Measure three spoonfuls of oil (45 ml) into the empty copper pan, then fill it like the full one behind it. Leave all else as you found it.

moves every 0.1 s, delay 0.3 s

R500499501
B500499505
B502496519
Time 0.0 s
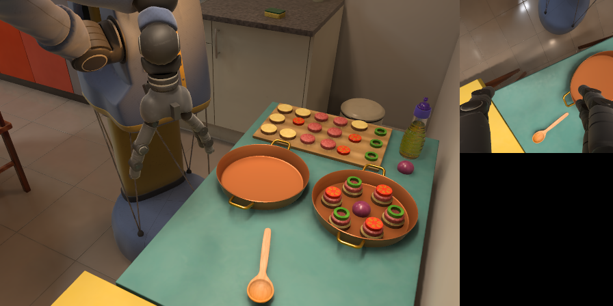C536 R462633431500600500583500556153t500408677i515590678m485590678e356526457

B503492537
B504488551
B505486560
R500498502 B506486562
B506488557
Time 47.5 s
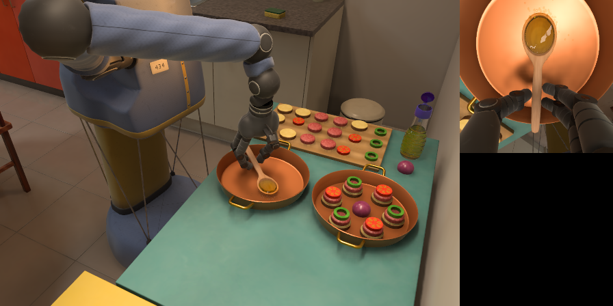C536 R512670478495599516405500468016t500481677i515519678m485519679e421553422

Rt500515494i500491496m500489496
Rt500515494i500489496m500488496
hold
hold
R499494501501500499500
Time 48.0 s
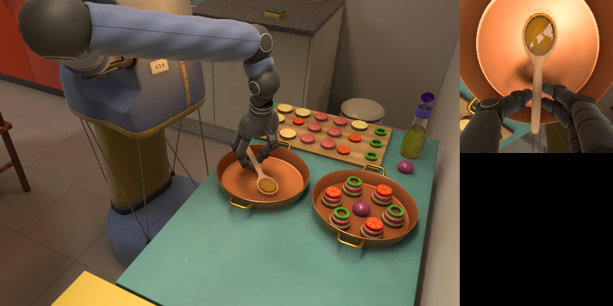C536 R512670478495599516405500468013t500483676i515517678m485518678e421553422

R499488500503500498500
R498484498508500496500e472507491
R497483496513500494500
R496484494515500492500
R497485494517500491500
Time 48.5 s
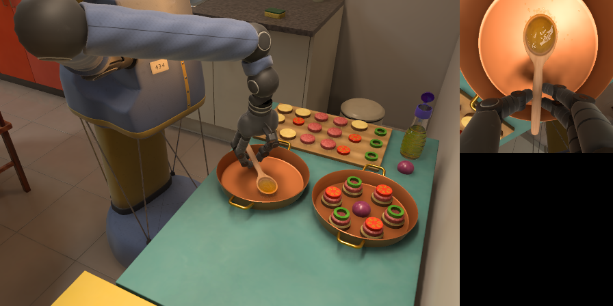C536 R512668478496598518405502468012t500483676i515517678m485518678e418553421

R497486494517500492500
R496488493517500492500
R496488493518500491500e458533489
R495489493518500491500
R495489492517501491500
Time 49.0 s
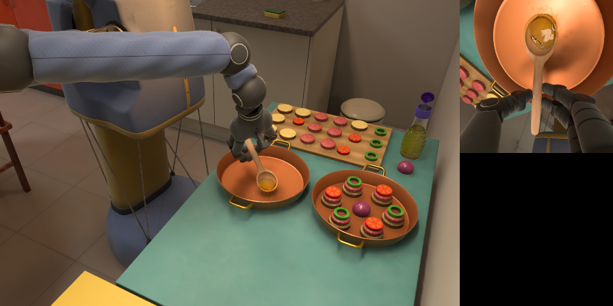C536 R511660475509589544407523472012t500483676i515517678m485518678e395565413

R495491491517501491500
R495492491518500491500
R495494491518500491500
R495495491518500492500
R495494491517500492500
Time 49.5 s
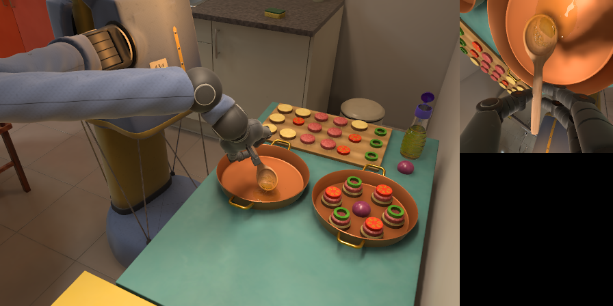C536 R509653471522568570413546483012t500483676i515517678m485518678e375583408

R495495492516500492500
R496496493515500492500
R497498495511500494500
R498499498507500497500
R499498500
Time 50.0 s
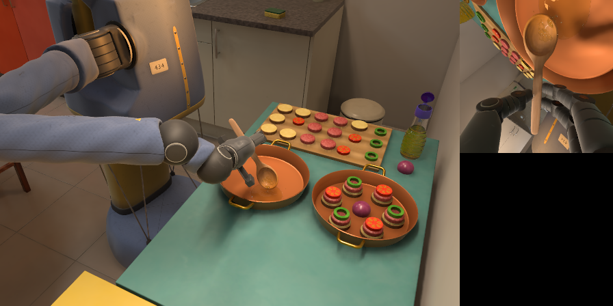C536 R506650466530539587421561500012t500483676i515517678m485518678e362600407

R500498501501500499500
hold
hold
hold
hold
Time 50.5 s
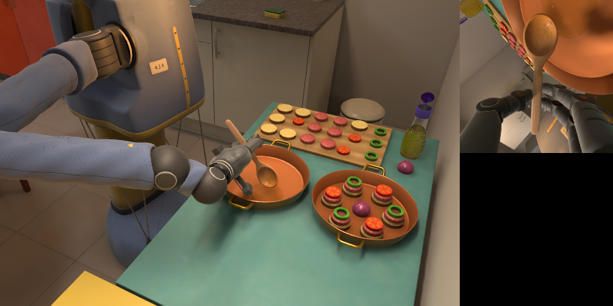C536 R505649464532527591425566507012t500483676i515517678m485518678e358607407

hold
hold
R500499503498500501500t500513495i500488495
R501499504496500502500e504491500
R503500507492500504500e509483500
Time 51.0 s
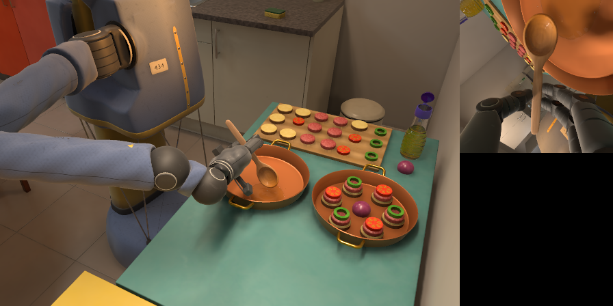C536 R505649464532526591425566508012t500483676i515517678m485518678e358607407

R504501510488500506500e513476500
R505502512483500509500
R506503513479500510500
R507504515477500511500
R507506515477500512500
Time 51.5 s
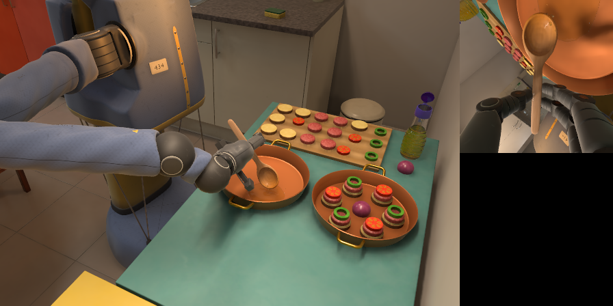C536 R506650466530538587421562501012t500483676i515517678m485517678e362600407

R506508514477500512500
R506510514477500511500e545454510
R506512513477499511500e549454512
R505513512477500512500
R505514510477500511500
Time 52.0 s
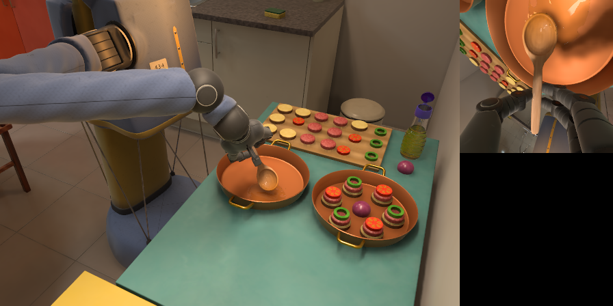C536 R509655473519574565411540480012t500483676i515517678m485517678e379580409

R504514510479500510500
R503513509483500508500
R502513507487500507500
R501511504491500504500
R501509503495500502500e515495506
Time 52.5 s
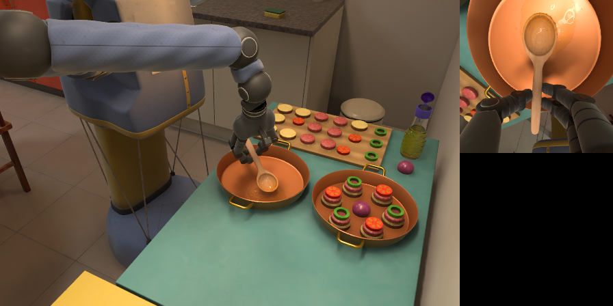C536 R512664477502595530405511469012t500483676i515517678m485517678e408558417

hold
hold
hold
Rt500508498i500493498m500493498
Rt500501500i500499500m500499500
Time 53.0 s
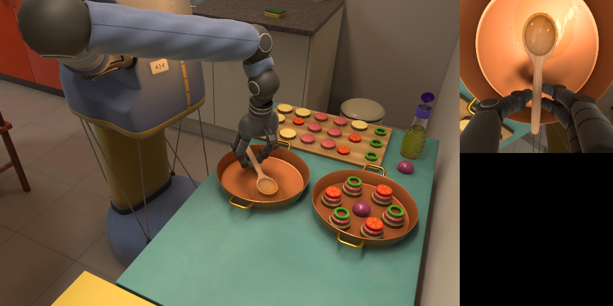C536 R512670478495599516405500469012t500483676i515517678m485517678e420552422

Rt500499500i500501500m500501500
Rt500498500i500502500m500502500
Rt500497499i500503499m500503499
Rt500494500i500506500m500506500
Rt500490500i500509500m500509500
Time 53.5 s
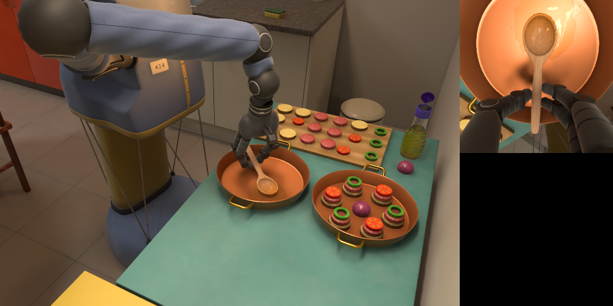C536 R512670478495599516405500469015t500481677i515518678m485519678e420552422

Rt500492500m500507500
hold
hold
hold
hold
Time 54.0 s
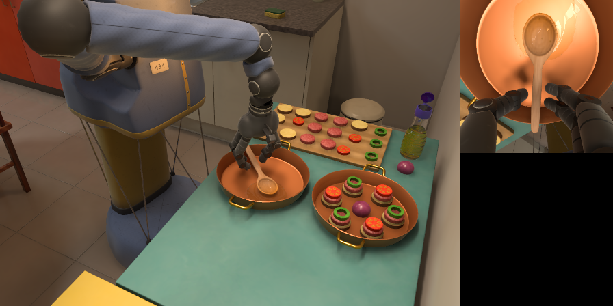C536 R512670478495599516405500469033t500472677i515527678m485527678e420552422

R500493501499499500500t500493500i500507500m500507500
R500484502498499499500t500485500i500516500m500515500
R503469503497498497500t500480500i500521500m500521500
R508460505495496495500t500485500
R525463511492494492500e508475517
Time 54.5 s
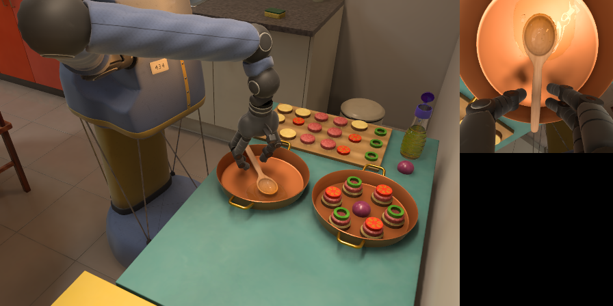C536 R512669478495599516405500468039t500468677i515530678m485530678e420552423

R542474516489492490500m500503500e527475523
R552486519487491490500e540480525
R555495520487492490500e545485526
R555499519487492489500e546489527
R554499519487492489500e545491528
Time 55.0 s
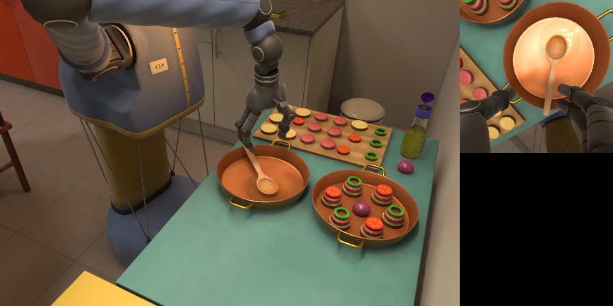C536 R523652482506600504409507459079t500449677i515550678m485550678e424540431

R555498520487492489500e544493530
R555499520487491489500e543495531
R555500520487491489500e542497532
R555499519487492488500
R555499519487492488500
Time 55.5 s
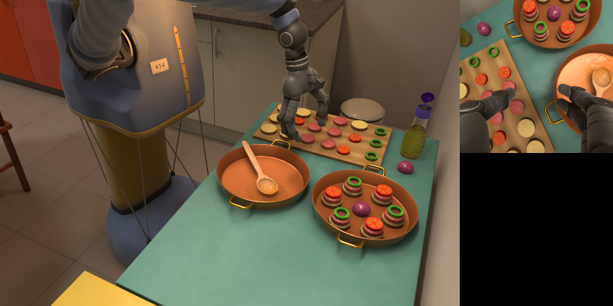C536 R554651491525595482418511443080t500448677i515550678m485550678e449532448

R555500519487491489500
R555500519486491489500e539505535
R555500519486492488500e538506536
R551501517487492489500e534510532
R546503512488493490500e530513527
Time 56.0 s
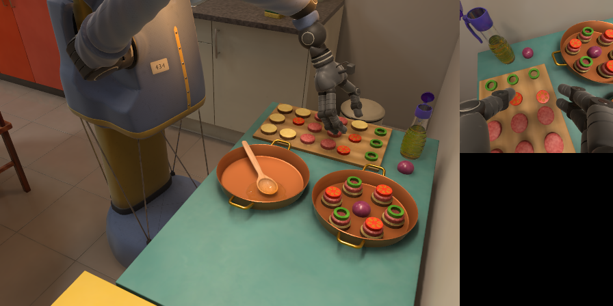C536 R585650501546582467431510428080t500448677i515550678m485550678e472531467

R537506504490494491500e525514519
R527509498491495493500
R518510494493497495500
R512509494495498496500
R506505496
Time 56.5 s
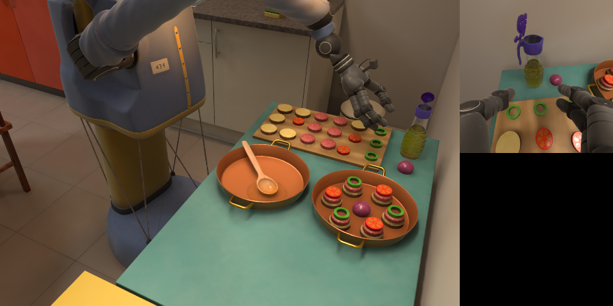C536 R611651508564564458443504418080t500448677i515550678m485550678e489535484

R501501499
hold
hold
hold
hold
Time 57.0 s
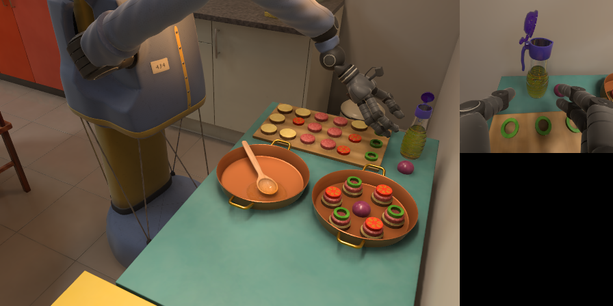C536 R618655505569558456445500416080t500448677i515550678m485550678e493539486

hold
R503501499
R507505496
R513510492500499500500
R517512489
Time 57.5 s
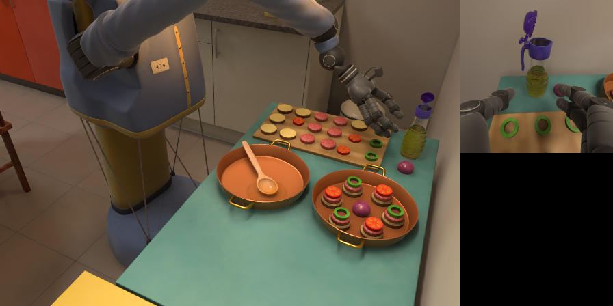C536 R617655505569558456445500416080t500448677i515550678m485550678e493539486

R517512488499499500500
R516510490
R513508492500499499500
R512507493
R510505494
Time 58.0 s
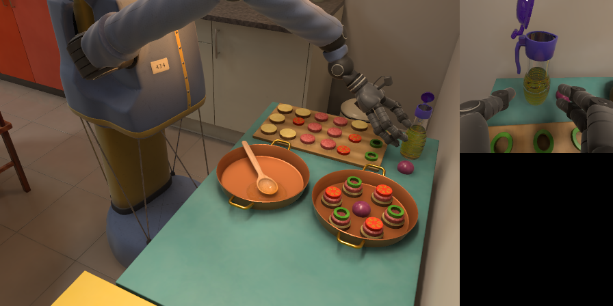C536 R625661500569558456446500416080t500448677i515550678m485550678e496545484

R508504496
hold
R501499501
hold
hold
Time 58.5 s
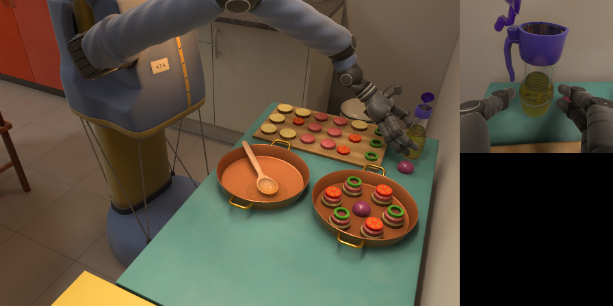C536 R631665496570557457447500415080t500448677i515550678m485550678e499551482

Rt500504500i500496500m500496500
Rt500505500i500495500m500495500
Rt500505500i500495500m500495500
Rt500505500i500495500m500495500
Rt500505500i500495500m500495500
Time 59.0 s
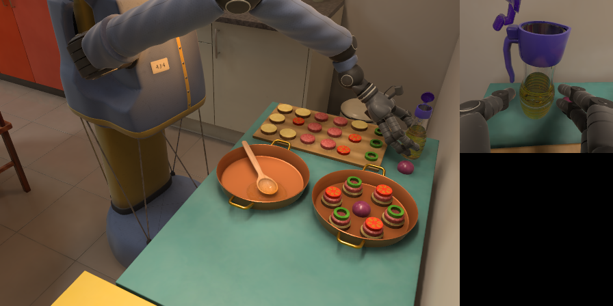C536 R631665496570557457447500415078t500449677i515550678m485550678e499551482

Rt500505500i500495500m500495500
Rt500505500i500495500m500495500
Rt500505500i500495500m500495500
Rt500505500i500495500m500495500
Rt500501500i500495500m500495500
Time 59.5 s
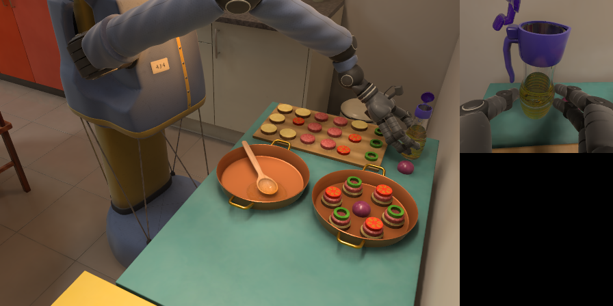C536 R631665496570557457447500415063t500457677i515542678m485542678e499551482

Rt500501500i500499500m500499500
Rt500510498i500494499m500494499
Rt500519495i500488497m500487497
Rt500524493i500483496m500482496
Rm500482495
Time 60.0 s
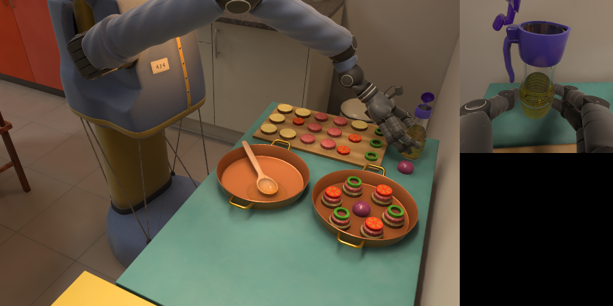C536 R631665496570557457447500415055t500460677i515537678m485538678e499551482

Rt500523493i500482496m500481495
hold
hold
hold
hold
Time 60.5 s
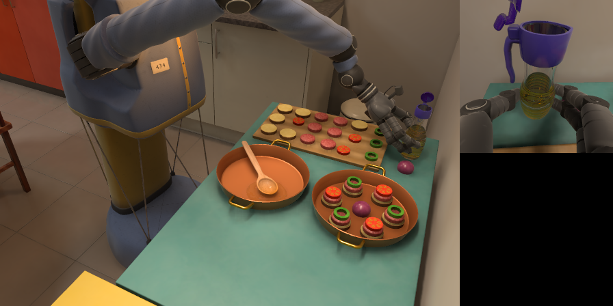C536 R631665496570557457447500415051t500463676i515536678m485537678e499551482

hold
hold
R499492501501499500500e497496499
R497485500502499501500
R488475499505497501500
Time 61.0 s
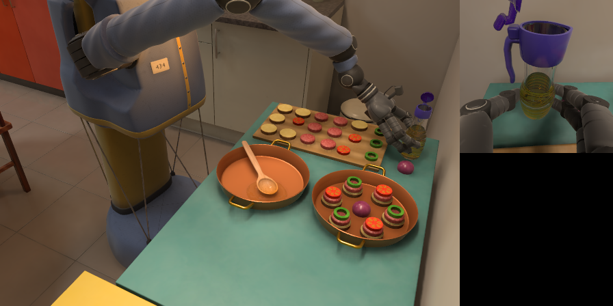C536 R631665496570557457447500415051t500463676i515536678m485537678e499551482

R476470498508496500500
R463475495510495500500
R455487494511494501500
R452494493512493501500
R451496493512493501500e446502447
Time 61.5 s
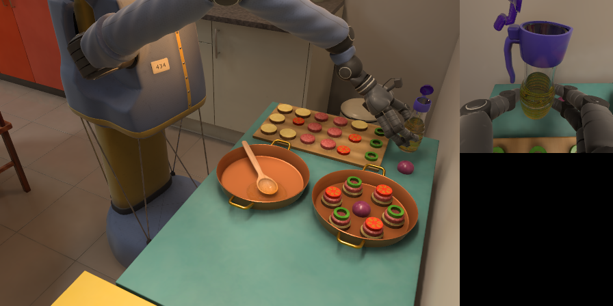C536 R626657495571560463450506414051t500463676i515536678m485537678e490544475

R451496494512493501500e445505451
R452495495512493500500e443509453
R452495494512493500500
R451495494512494501500
R451496494512494501500
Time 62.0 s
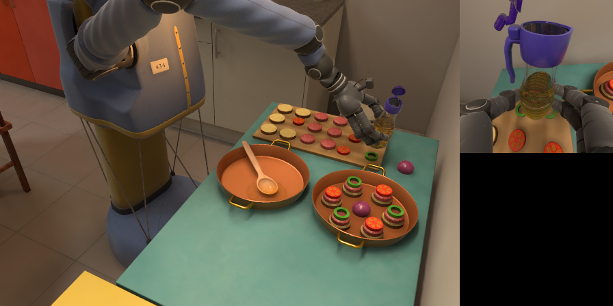C536 R601653492573567485460524412051t500463676i515536678m485537678e462541449

R452496494511493501500e437522463
R452496494511493501500e437523468
R452495495512493501500e436525471
R451496495512493501500e435528474
R451496494512493501500e434530478
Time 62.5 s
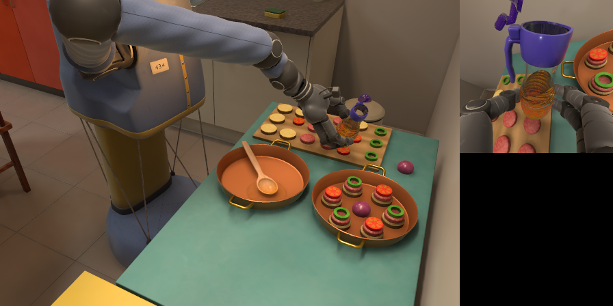C536 R575652488573568508470543415051t500463676i515536678m485537678e429549426

R452497494512493501500e435532482
R452496494512493500500e436532487
R452497494512494500500
R453497495512493501500
R459499495512493500500
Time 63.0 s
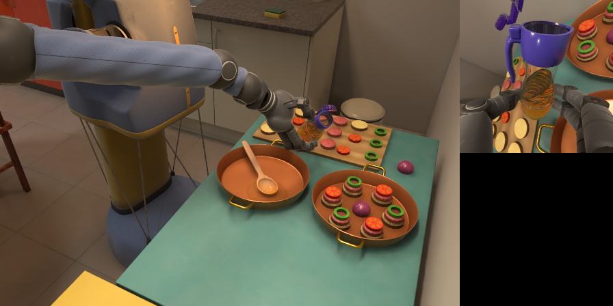C536 R548651485570565531479560423051t500463676i515536678m485537678e394562414

R466500496511494500500e454543495
R471502497511494500500
R474503497512494499500
R477503497512494499500
R478503497511494499500
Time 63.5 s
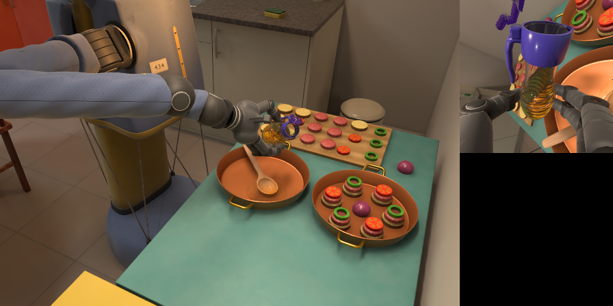C536 R525650482565555552487576436051t500463676i515537678m485537678e364581410

R480503498511494499500
R482504499511494499500
R487503499509496499500
R492501499506497499500
R496499500
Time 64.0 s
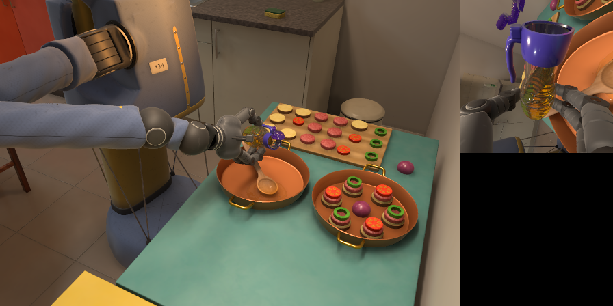C536 R513652481560541569494588453051t500463676i515537678m485537678e350595411

hold
hold
hold
hold
R499499502501500500500
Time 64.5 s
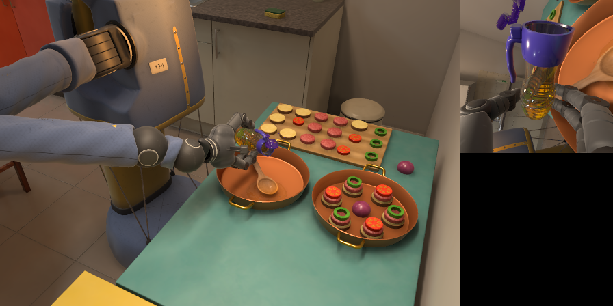C536 R508654480557533575497592461051t500464676i515537678m485537678e347599411

R499499502502500501500
R500499501503500501500
R500499501503500501500
R500500502503500501500
R500499502503500501500
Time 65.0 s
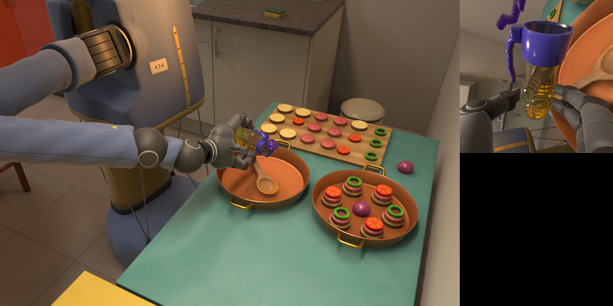C536 R508654480556532576496593463051t500464676i515537678m485537678e348600411

hold
hold
hold
R500498501500500500500
hold
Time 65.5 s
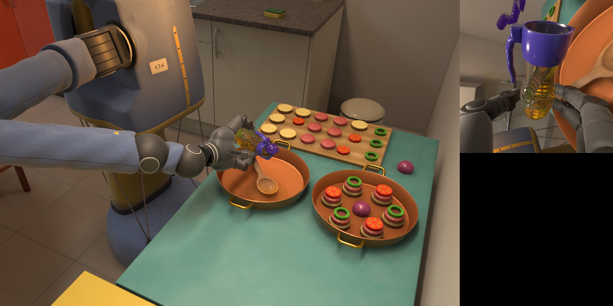C536 R508654480556529577494595468051t500464676i515537678m485537678e348601411

hold
R499498501501500500500
hold
hold
hold
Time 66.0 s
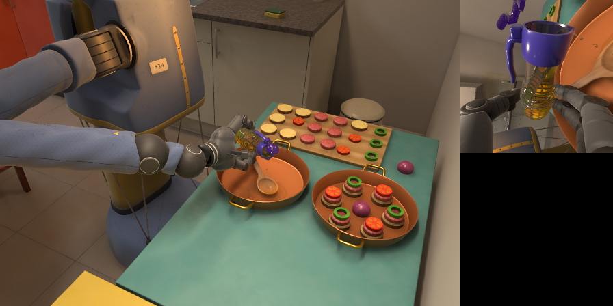C536 R508654480556529578494595468051t500464676i515537678m485537678e348601411

R500498502500500501500
hold
R500498501
R500498501500500500500
hold
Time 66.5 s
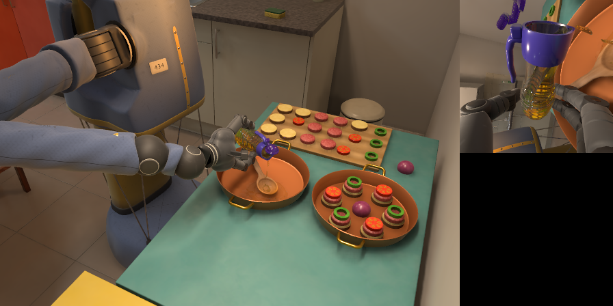C536 R508654480556529578494595470051t500464676i515537678m485537678e348602411

hold
hold
R500498501500500500500
hold
hold
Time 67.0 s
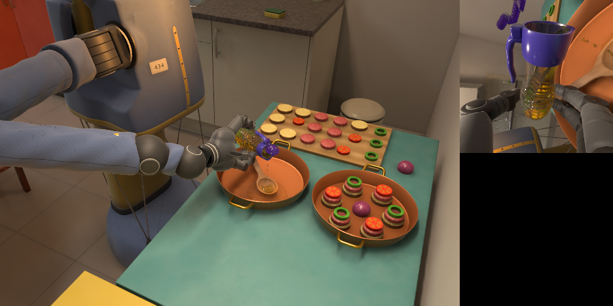C536 R508654480556529578493595470051t500464676i515537678m485537678e348602411

hold
R499498501500500500500
hold
hold
R500498502500500500500
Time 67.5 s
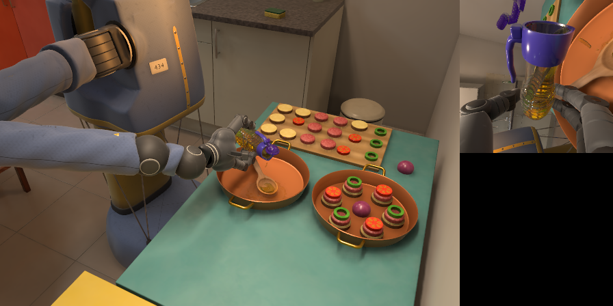C536 R508654480556528578493595470051t500464676i515537678m485537678e348602411

hold
R500498501
hold
hold
R500498501500500500500
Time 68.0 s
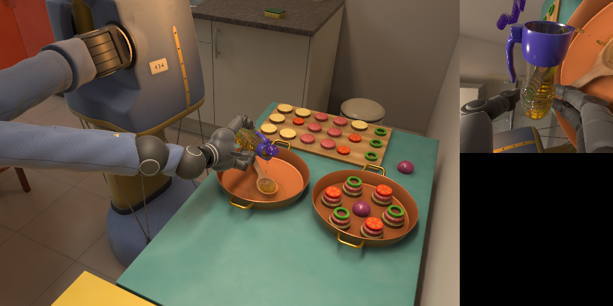C536 R508654480556528578493595471051t500464676i515537678m485537678e348602411

hold
hold
R500498502500500500500
hold
hold
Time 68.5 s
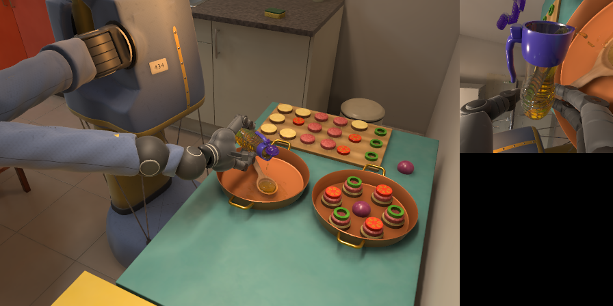C536 R508654480555528578493595471051t500464676i515537678m485537678e348602411

R499498501500500500500
hold
R500498501
hold
hold
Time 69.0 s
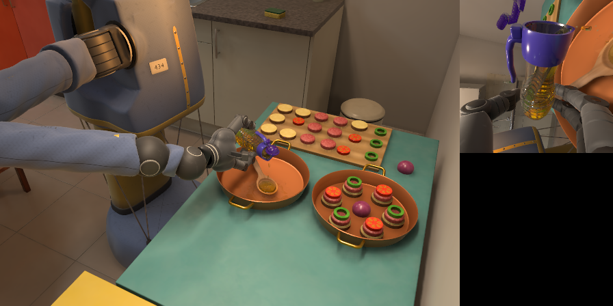C536 R508654480555528579493596472051t500464676i515537678m485537678e348602411

hold
hold
hold
R500498501498500499500
R500497501496500498500
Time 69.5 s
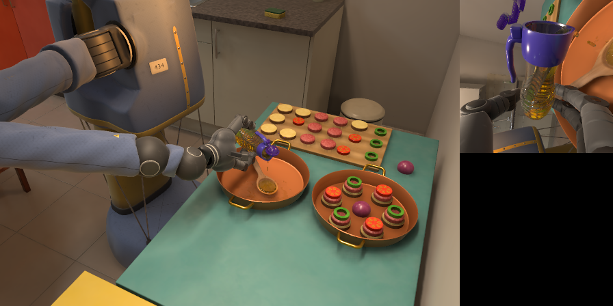C536 R508654480555528579493596472051t500464676i515537678m485537678e348602410

R499497501494500498500
R499497501493500498500
R500497501494500498500e497494501
R500497502496500498500
hold
